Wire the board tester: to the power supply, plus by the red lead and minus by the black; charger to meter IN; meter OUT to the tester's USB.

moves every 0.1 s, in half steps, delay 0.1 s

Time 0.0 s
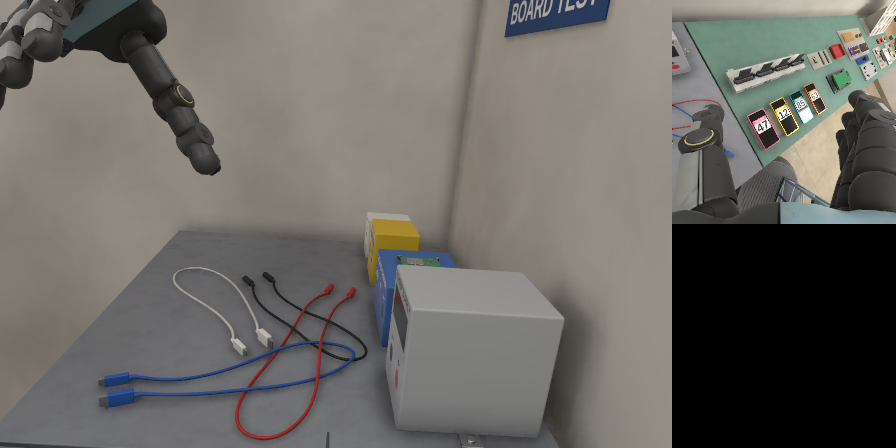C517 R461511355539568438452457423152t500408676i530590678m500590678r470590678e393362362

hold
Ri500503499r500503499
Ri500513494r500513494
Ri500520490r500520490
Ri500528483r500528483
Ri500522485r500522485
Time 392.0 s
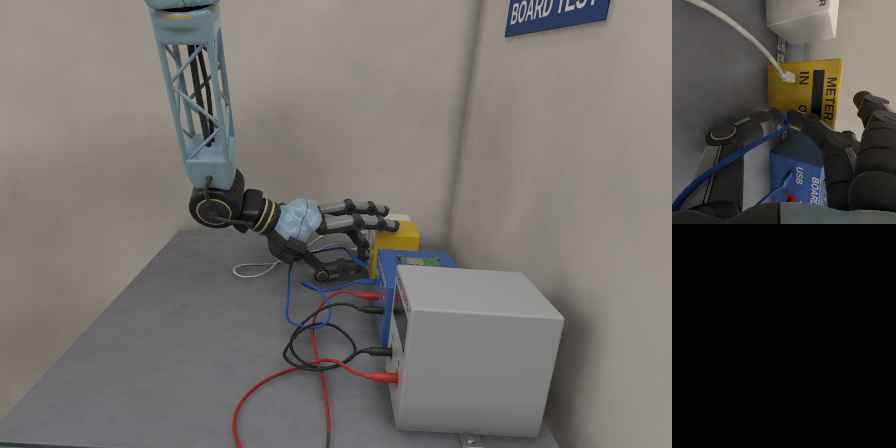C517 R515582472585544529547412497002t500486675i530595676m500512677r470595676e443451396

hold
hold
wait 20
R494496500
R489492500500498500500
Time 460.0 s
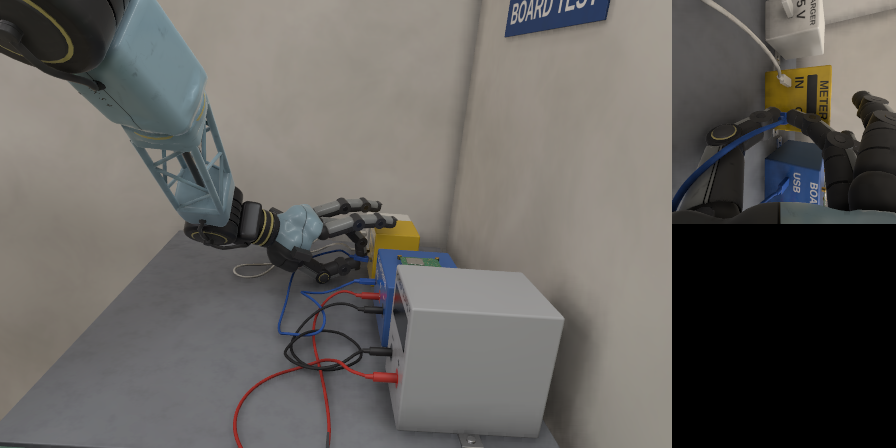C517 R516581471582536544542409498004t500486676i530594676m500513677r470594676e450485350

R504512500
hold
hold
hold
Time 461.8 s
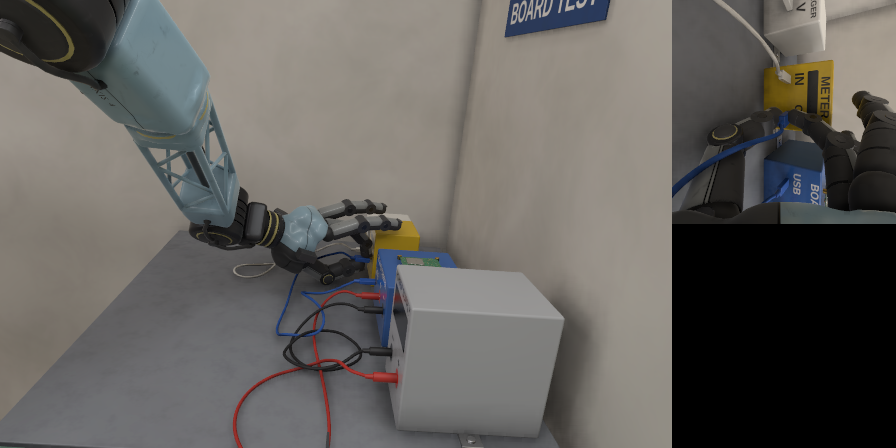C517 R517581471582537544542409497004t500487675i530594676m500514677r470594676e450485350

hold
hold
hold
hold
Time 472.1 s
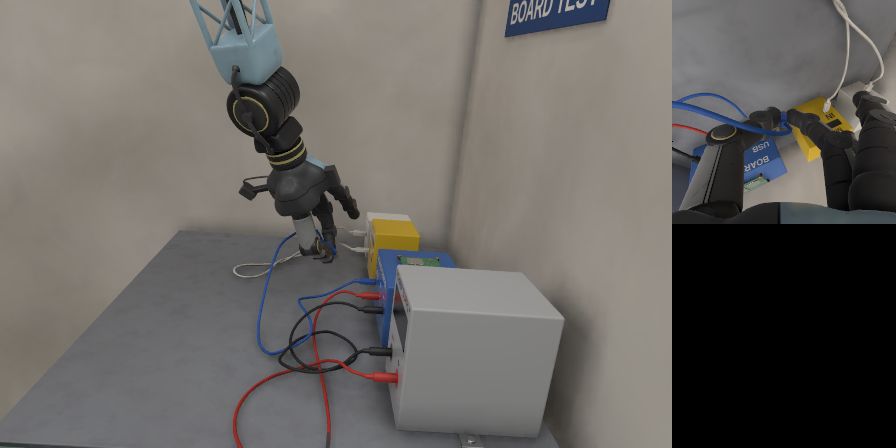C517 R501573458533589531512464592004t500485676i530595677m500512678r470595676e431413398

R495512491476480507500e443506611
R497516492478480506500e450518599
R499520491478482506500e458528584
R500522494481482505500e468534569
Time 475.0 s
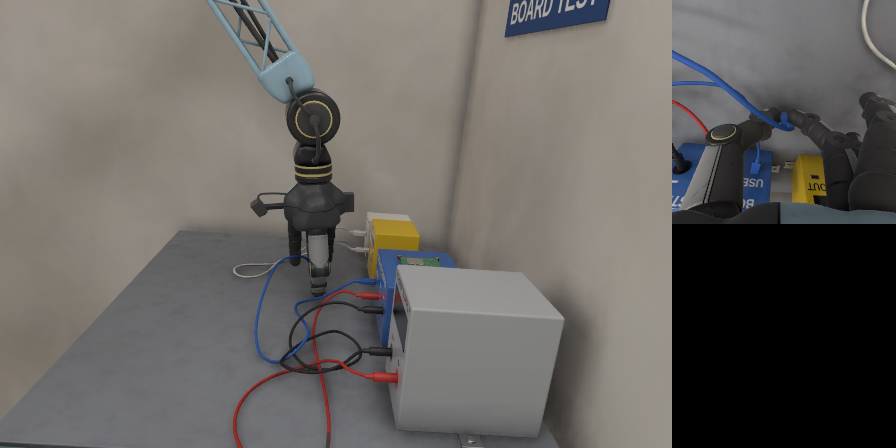C517 R498587453508600504484497599004t500485676i530601673m500512678r470601673e418431431

R498506499
R502500501
R502498501
hold
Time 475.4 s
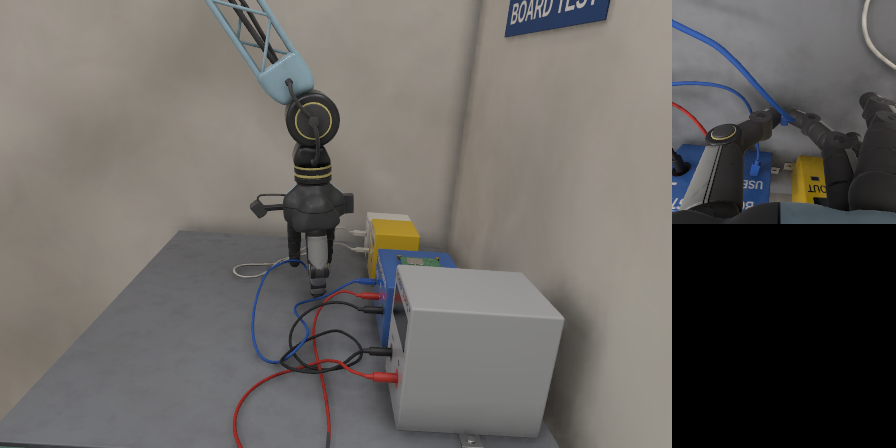C517 R499587453508600504484497599004t500485676i530602673m500512678r470601673e418431431

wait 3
R498500499
R498502499
R496502499498500499500
R496502499
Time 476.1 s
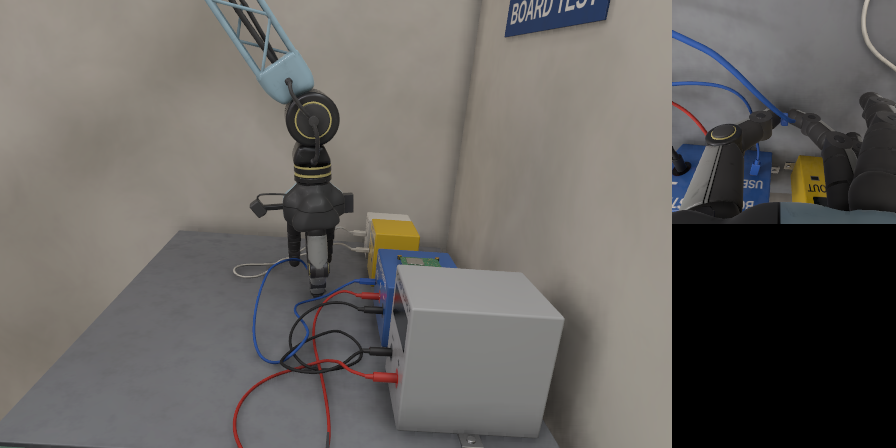C517 R498587453508600504484497599004t500485676i530602673m500512678r470601673e418431431

hold
hold
hold
Rt500502500m500496499
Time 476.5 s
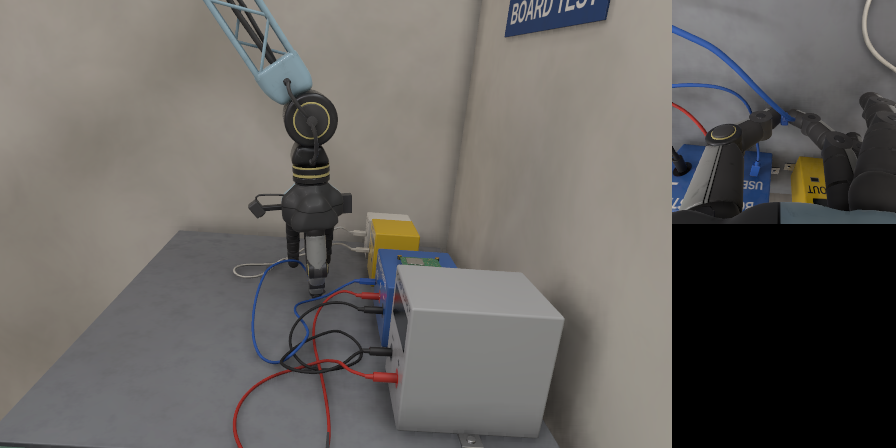C517 R498587453508600503484498599004t500485676i530602673m500512678r470601673e418431432

Rt500499500m500499500
Rm500501500
hold
Rt500499500m500501500
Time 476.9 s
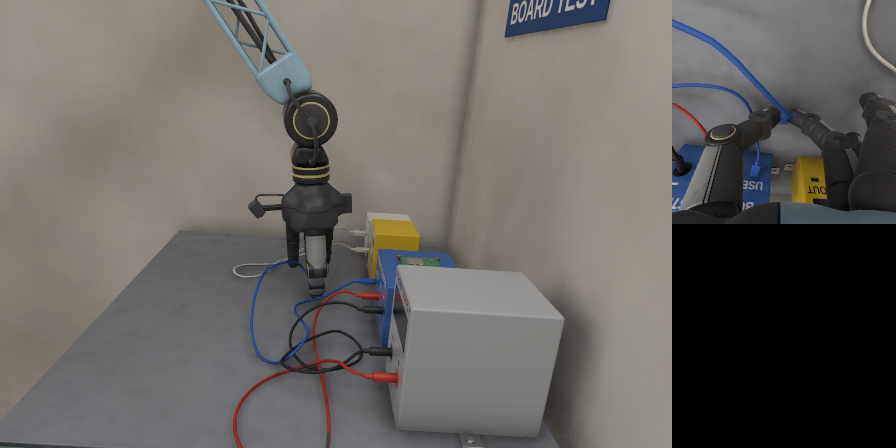C517 R498587453508600503484498599007t500484676i530602673m500514678r470601673e418431432

R500500500m500501500
Rt500497500m500503500
hold
Ri500503498r500503499
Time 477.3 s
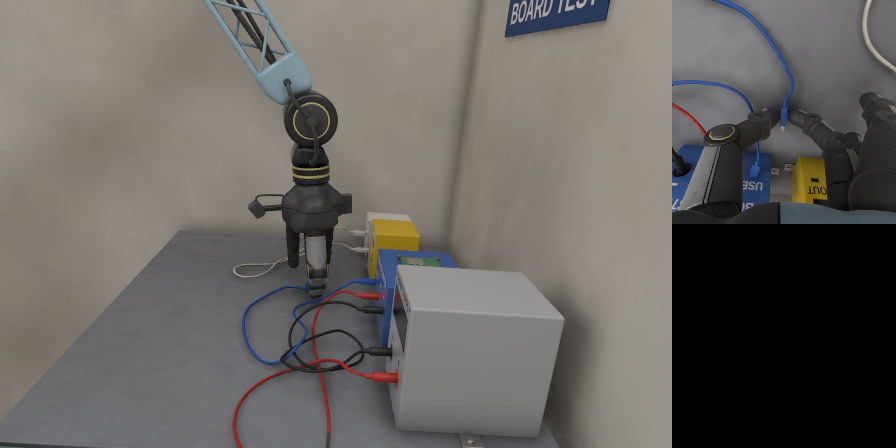C517 R498587453508600503484498599009t500483676i530602673m500515678r470601673e418431432

Ri500513492r500512493
Ri500515491r500517489
Ri500513491r500515489
Ri500511492r500511491
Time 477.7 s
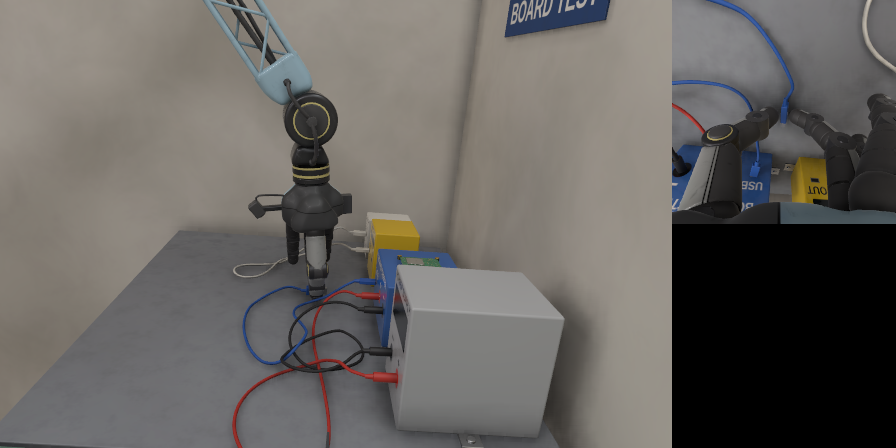C517 R498587453508600503484498599013t500481676i530614665m500517678r470615665e418431432

Ri500508493r500507494
Ri500506495
Rr500503498
Ri500505496
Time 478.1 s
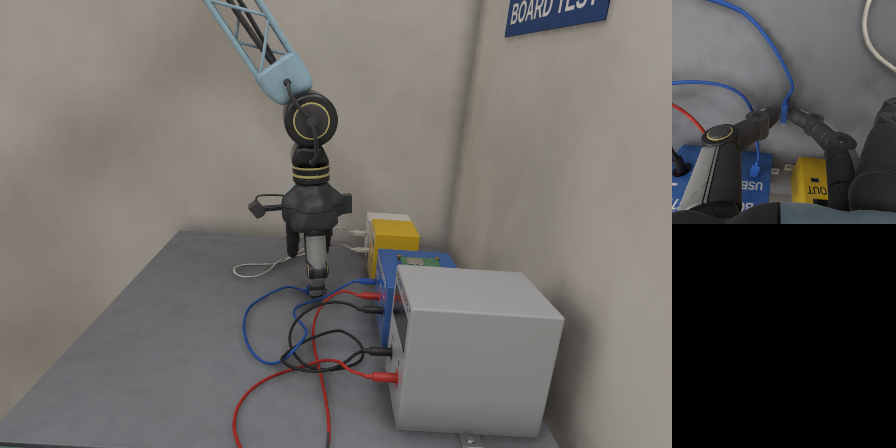C517 R498587453508600503484498599013t500481676i530621660m500517678r470623658e418431432

R498500499
R496498500497502503500i500503497
R492498499497504503500
R487500499
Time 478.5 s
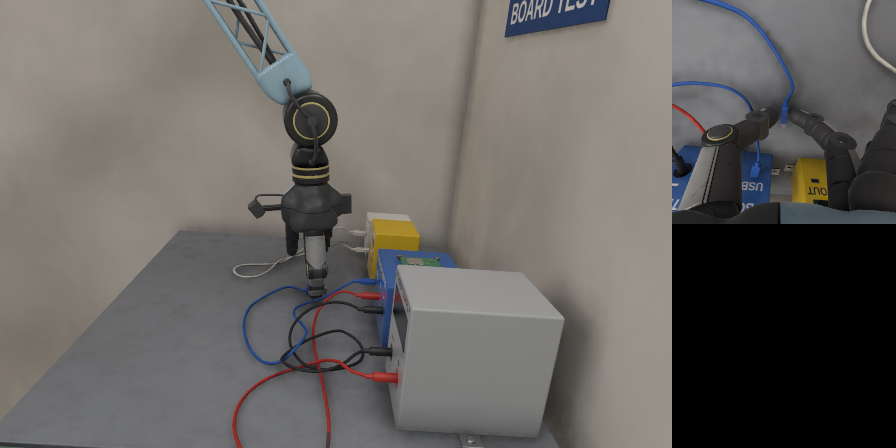C517 R497587453507600502485499599013t500481676i530625657m500517678r470625657e417432433

R488500497
R490500498
R494500500
hold
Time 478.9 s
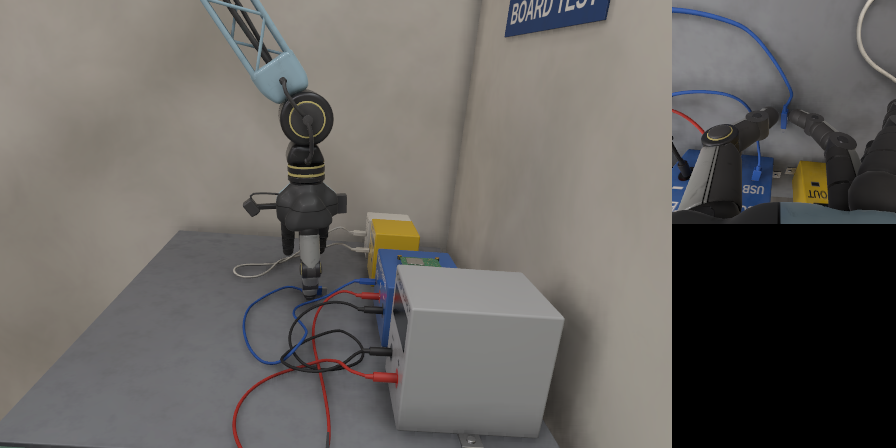C517 R495587453507600502486499599013t500481676i530625657m500517678r470625657e416430433

hold
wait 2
R500502500
hold
R500502500
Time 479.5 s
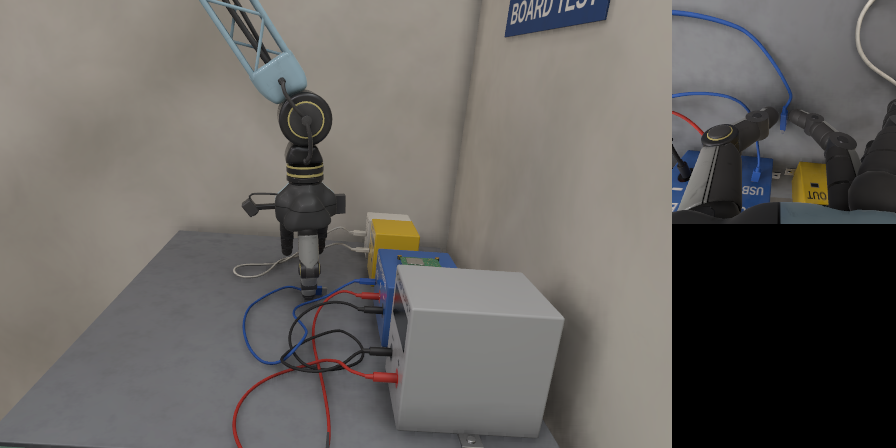C517 R495588453507600502486499599013t500481676i530625657m500517678r470625657e416431433

R500502500
R500504500
R500504500
R500500500
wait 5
Rt500502500m500497500
Rt500505500m500494500
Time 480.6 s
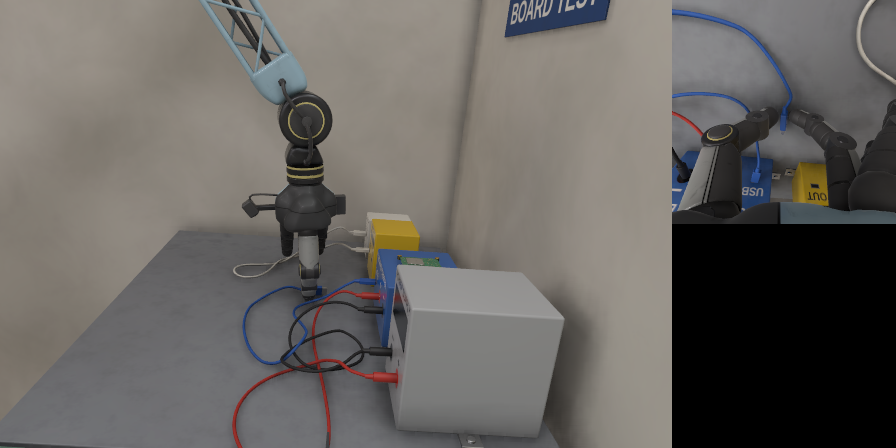C517 R495588453507600502486499599012t500481676i530625657m500517678r470625657e416431433

hold
Rt500505500m500494500
Rt500501499i500499501m500496498
Rt500504498i500495505m500492496r500495504
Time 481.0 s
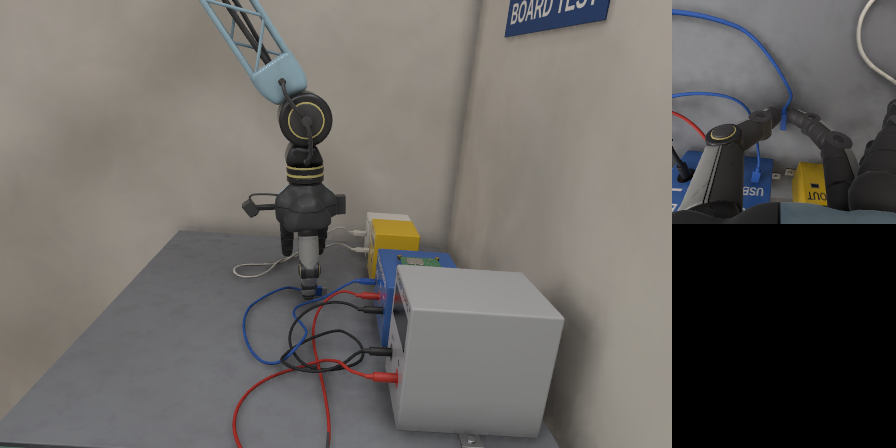C517 R495588453507600502486499599005t500485676i530625657m500513679r470625657e416431433

Ri500493506m500491496r500493506
R500502500t500505498i500493506r500493506
Ri500492506r500492506
Ri500492506r500492506
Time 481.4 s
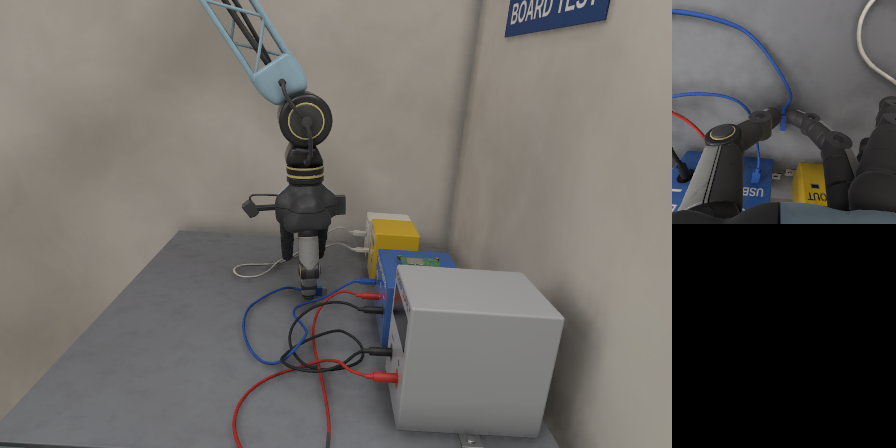C517 R495588453507600502486499599004t500485675i530617663m500512678r470617663e416431433

Ri500492506r500492506
Ri500492505m500491497r500492505
Rr500493504
hold
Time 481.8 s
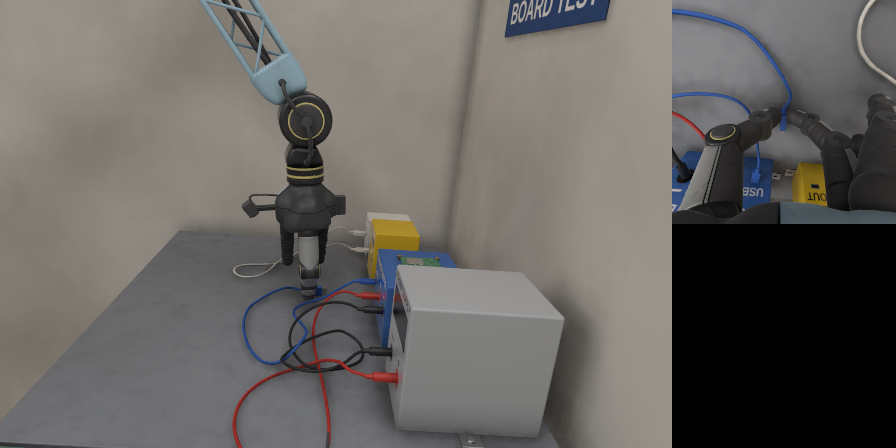C517 R495588453507600502486499599004t500485675i530607670m500512679r470607670e416431433

Ri500495503r500495503
Ri500495503r500495503
hold
hold
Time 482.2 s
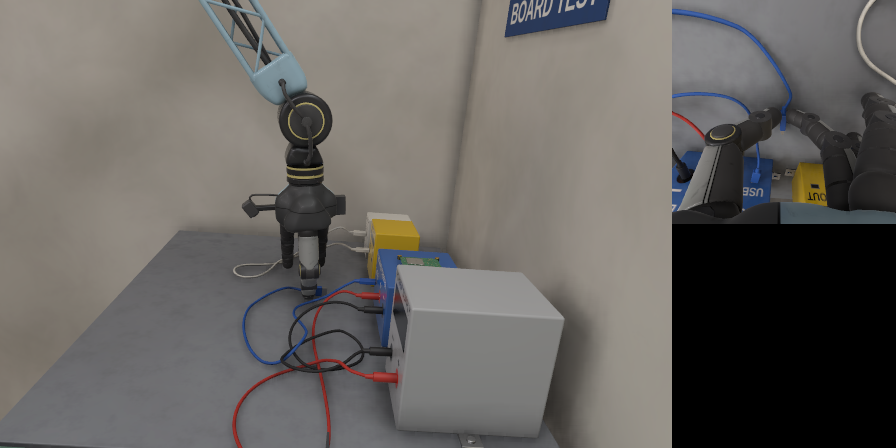C517 R495588453507600502486499599004t500485675i530602673m500512679r470601674e416431433

hold
R500498500t500505498i500498500m500490496r500499500
R500496500t500506498i500497501r500498501
R500492500i500496502m500489495r500497501
R500488500i500496502r500496502
R502486501
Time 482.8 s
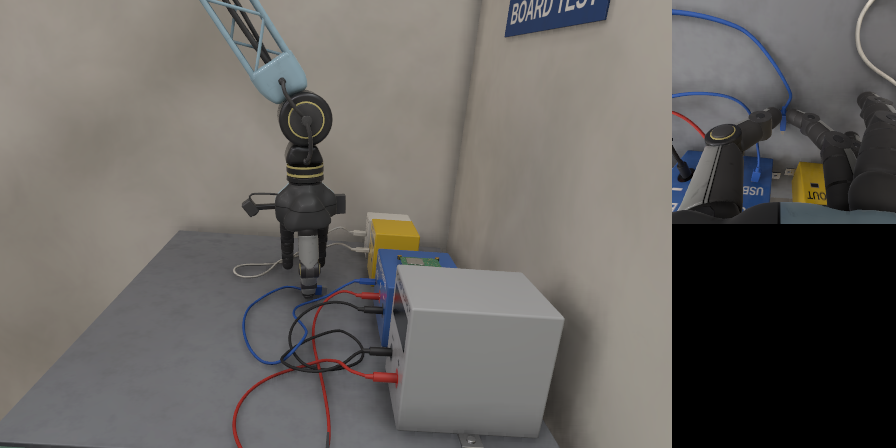C517 R495587453507600502486499599004t500485675i530598675m500512678r470598675e416430433

R503484499i500497501r500497501
R504482500
R504484500
R502490501
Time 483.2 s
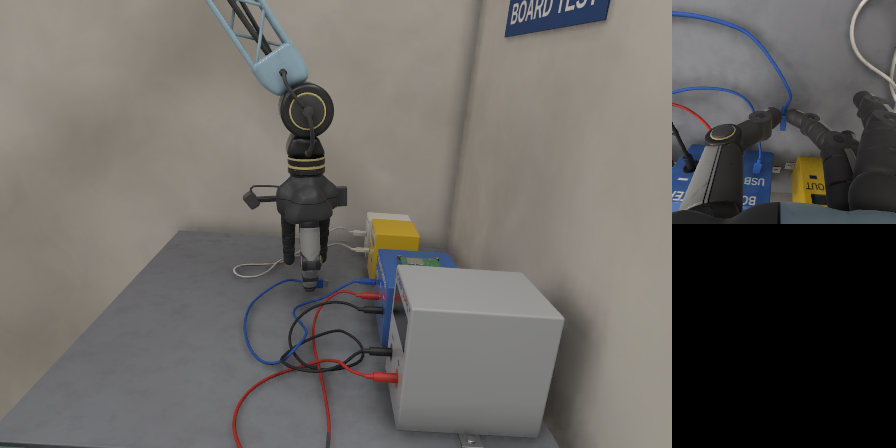C517 R495583453507600502486499599004t500485675i530595676m500512678r470594676e416427433

hold
hold
hold
R502496501500500494500
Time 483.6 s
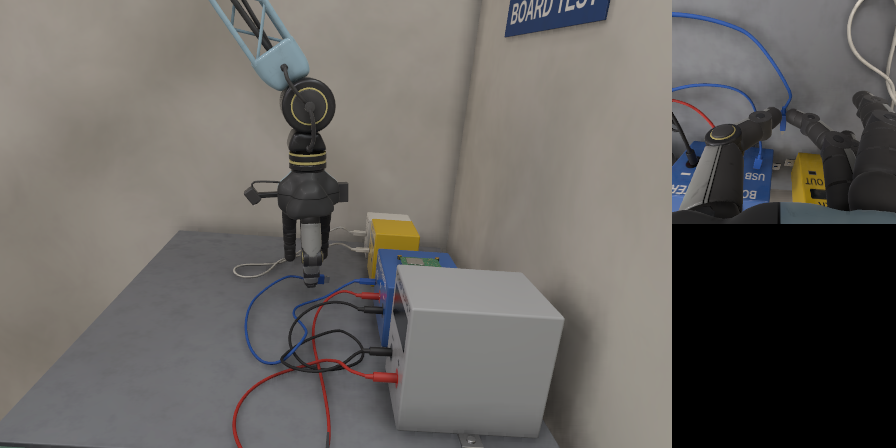C517 R495583453507600502486499599004t500485675i530594676m500512678r470594676e415427433

R506490502501500487500
R505484504501500486500
R507482505503502482500
R507482505504502480500
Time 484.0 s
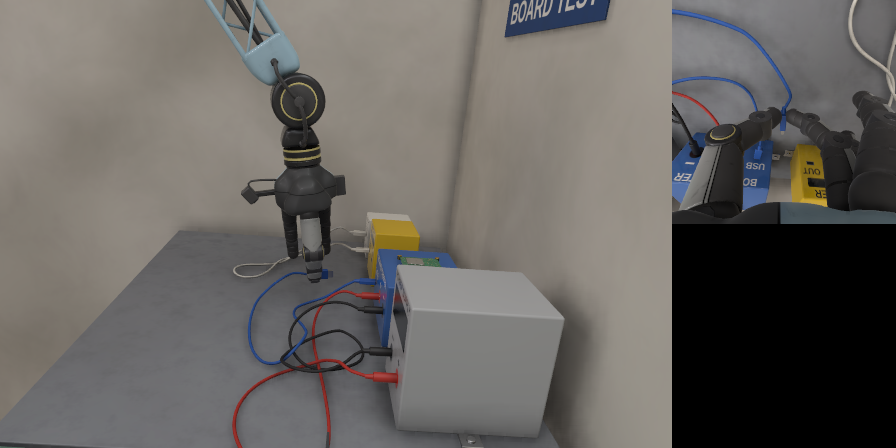C517 R497580454518598503486500599004t500485675i530594676m500512678r470594676e412423434

R506480507504502480500
R509478506504502478500
R511480504507502477500
R510478506509502478500
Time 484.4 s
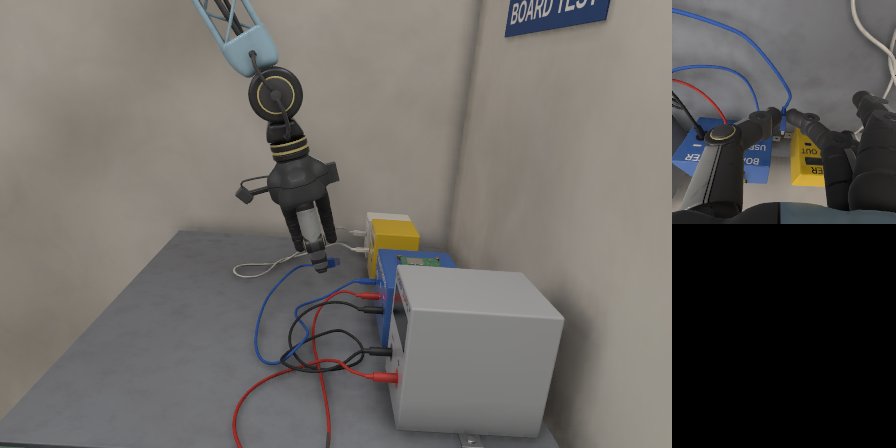C517 R500575455533594506487498599004t500485675i530594676m500512678r470594676e409417434

R511476504513504479500
R512476503516504481500
R514476501520504482500
R513478501522504487500
